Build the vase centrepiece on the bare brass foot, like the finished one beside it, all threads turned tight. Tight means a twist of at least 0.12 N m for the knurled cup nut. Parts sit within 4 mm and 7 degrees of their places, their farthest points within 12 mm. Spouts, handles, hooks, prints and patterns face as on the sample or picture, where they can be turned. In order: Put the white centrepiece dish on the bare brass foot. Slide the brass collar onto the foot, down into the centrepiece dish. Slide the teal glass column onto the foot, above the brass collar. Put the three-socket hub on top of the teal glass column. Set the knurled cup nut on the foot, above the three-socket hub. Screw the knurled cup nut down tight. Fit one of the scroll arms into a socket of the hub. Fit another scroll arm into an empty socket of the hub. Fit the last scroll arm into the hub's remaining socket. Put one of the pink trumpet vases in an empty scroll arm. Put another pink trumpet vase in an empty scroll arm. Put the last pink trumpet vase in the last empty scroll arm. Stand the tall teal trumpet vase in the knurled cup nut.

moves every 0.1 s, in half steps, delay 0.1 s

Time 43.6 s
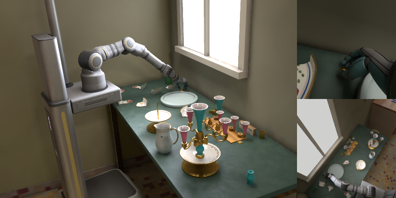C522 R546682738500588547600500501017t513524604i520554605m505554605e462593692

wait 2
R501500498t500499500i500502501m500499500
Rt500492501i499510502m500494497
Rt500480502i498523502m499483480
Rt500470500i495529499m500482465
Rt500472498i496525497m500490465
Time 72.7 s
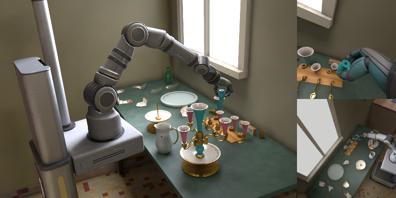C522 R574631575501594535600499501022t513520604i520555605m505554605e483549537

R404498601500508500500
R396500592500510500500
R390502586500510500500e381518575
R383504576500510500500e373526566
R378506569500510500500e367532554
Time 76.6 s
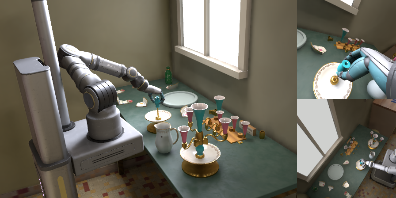C522 R502650608510594533597499474022t513520604i520555605m505554605e412572560

R503554500
R503548500
R503534500
R501524498
R501512498
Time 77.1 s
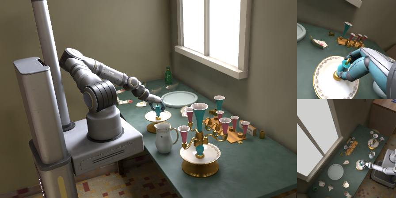C522 R502662608510594533597498474022t513520604i520555605m505554605e414577564

R501506498500498500500
hold
hold
hold
Rt500510498i500497499m500494498
Rt500503500i500499500m500498500
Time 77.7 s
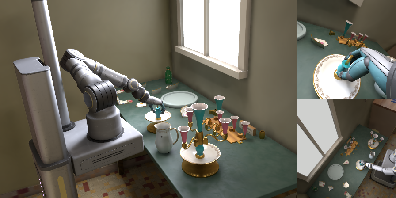C522 R502663607510594534597498475022t513520604i520555605m505554605e414577564

Rt500499500i500501500m500501500
Rt500499500i500501500m500501500
Rt500498500i500502500m500502500
Rt500498500i500503500m500502500
Rt500495500i500506500m500507500
Rt500490500i500512500m500513500
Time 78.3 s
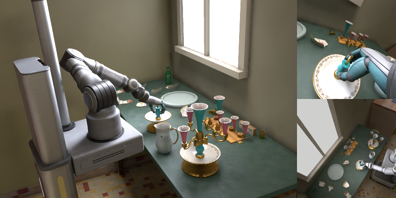C522 R502663607510594534597498475027t513517605i520557605m505556605e414577564

Ri500512500m500513500
hold
hold
hold
R503496500
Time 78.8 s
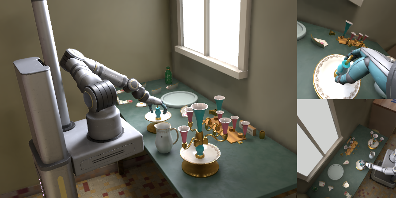C522 R502663607510594534597498475051t513507605i520571605m505571605e414577564

R501482496
R500464493
R498448489
R501438488
R507422490
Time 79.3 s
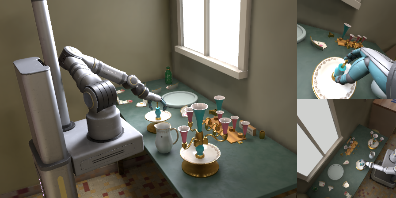C522 R501657606510594534597498475051t513507605i520571605m505571605e413574562

R521412491497500500500
R555426493
R586456494494500501500
R601504494
R595542495496500502500
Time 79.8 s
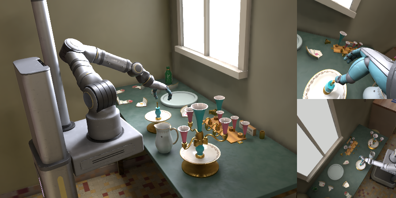C522 R511643605510594532597498475051t513507605i520571605m505571605e417566560

R572558496
R548554498
R524534498
R511516498500500500500
hold
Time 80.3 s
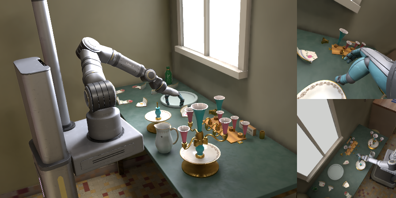C522 R523653605509595530597499475051t513507605i520571605m505571605e432567568

R501500498
hold
B501501500
B505507500
B513518500
B522531500
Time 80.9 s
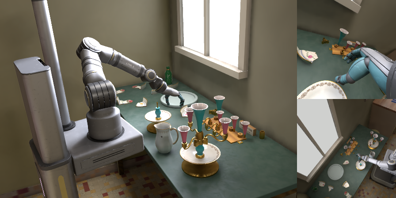C522 R523653605509595530597499475051t513507605i520571605m505571605e432568569

B529540500
B533545500
B533545500
B530541500
B523532500
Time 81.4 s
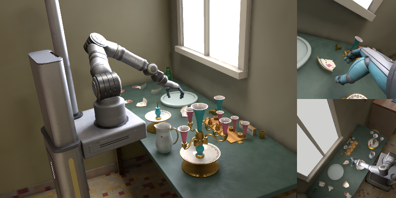C522 R526653634509595530597499475051t513507605i520571605m505571605e435568594

B515520500
hold
hold
hold
hold
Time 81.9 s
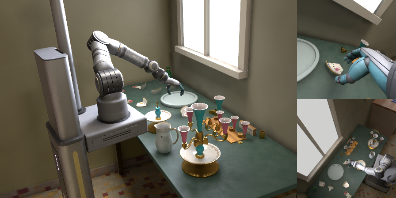C522 R527653642509595530597499475051t513507605i520571605m505571605e437568606

hold
hold
hold
R517504497
R537510497499500502500
R565518495496500502500
